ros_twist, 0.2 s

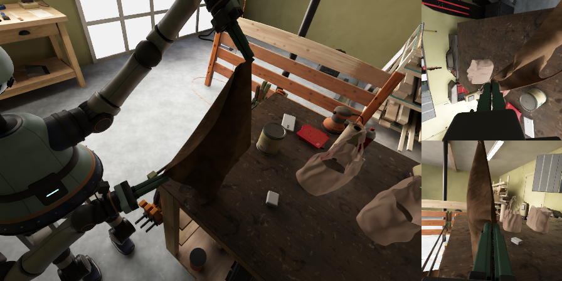R 404 244 1167, 29 95 12, 96 -29 0, 2. L 419 564 1474, 77 6 -64, -62 -18 -76, 2. Camera 699 22 1714, -39 59 -71, 76 64 12

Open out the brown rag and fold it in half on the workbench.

right_twist: {linear: {x: -0.001, y: -0.038, z: 0.227}, angular: {x: -0.04, y: 0.01, z: -0.20}}
right_gripper: {position: 0.000}
left_twist: {linear: {x: -0.009, y: 0.223, z: -0.124}, angular: {x: 0.42, y: 0.11, z: 0.39}}
left_gripper: {position: 0.000}
